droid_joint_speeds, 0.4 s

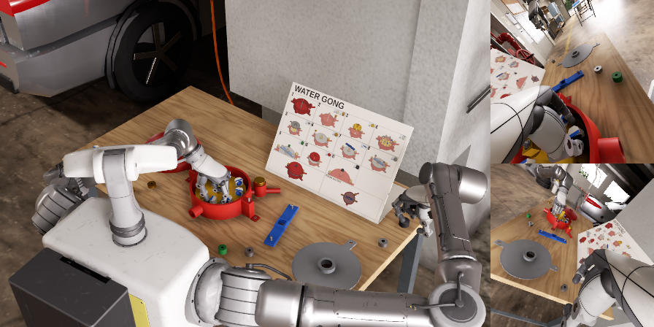R joints 47 78 -33 99 112 -73 -39, 613 -400 174, 0 1 -100, 39 92 0, 24, tips 15 23 122, 17 78 124, 7 47 80, -11 44 72. L joints 38 51 -33 119 78 -76 -17, 566 175 51, -1 4 -100, -25 97 4, 19, tips 15 -26 134, 16 -74 135, 7 -48 76, -10 -43 69. Torso joints 676. Base. Camera -535 -661 1273, 66 43 -62, 52 -85 -3

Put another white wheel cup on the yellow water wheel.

[0.00, 0.00, 0.00, 0.00, 0.00, 0.00, 0.00, 0.77, 0.000, 0.000, 0.000, 0.000, 0.000, 0.000, 0.000, 0.000, 0.000, 0.000, 0.000, 0.000, 0.03, 0.01, 0.02, 0.02, 0.03, -0.02, 0.03, 0.82, 0.000, 0.000, 0.000, 0.000, 0.000, 0.000, 0.000, 0.001, 0.007, 0.000, 0.000, 0.003, 0.000, 0.000, 0.000, 0.000]
